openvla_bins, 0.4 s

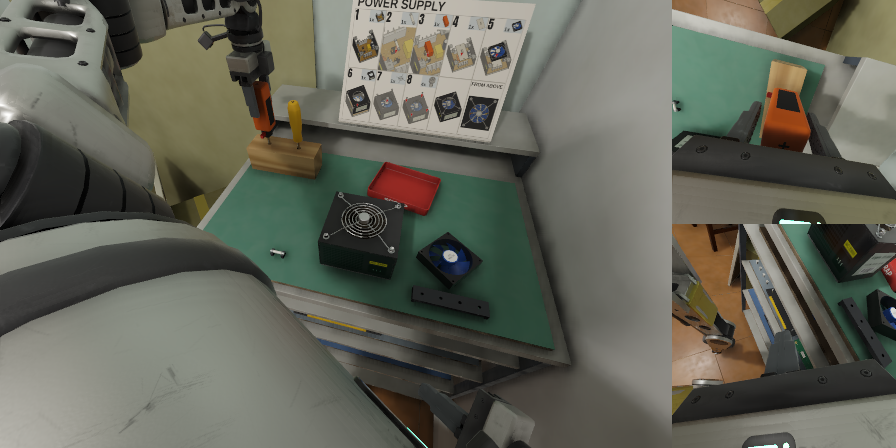R 142 260 404, -43 -10 90, 45 -88 12, 0. L -182 -289 642, 0 63 77, 25 -75 61, 62. Base. Head 44 51. Camera 507, 0 -63 -78

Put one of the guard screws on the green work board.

128 128 128 128 128 128 0 130 103 95 128 131 130 143 128 128 128 128 128
